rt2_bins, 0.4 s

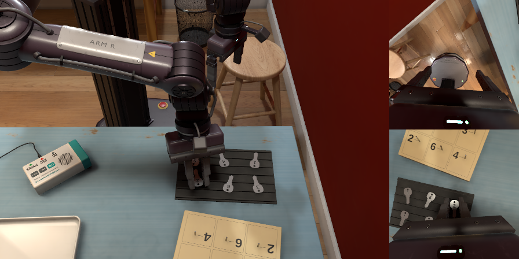R 503 -334 32, 27 -22 -94, -63 -78 0, 21. L 373 -39 71, 0 0 -100, 0 -100 0, 110. Camera 750 -681 698, -39 52 -76, 80 59 0

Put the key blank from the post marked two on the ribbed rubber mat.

0 128 128 121 128 128 128 211 128 128 128 128 128 128 0
